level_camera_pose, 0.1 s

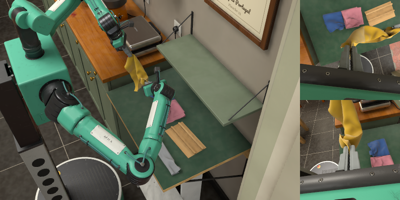R -70 1154 1208, -38 49 79, 90 1 43, 2. L -160 1080 1356, 41 91 -2, 0 -2 -100, 4. Base. Camera 1504, -4 72 69, 100 5 0
R482788552462549579590501543002 L460770589541591498500498400004 B500500500

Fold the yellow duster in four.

R483785551462556573589501545002 L459773589543590493487499401000
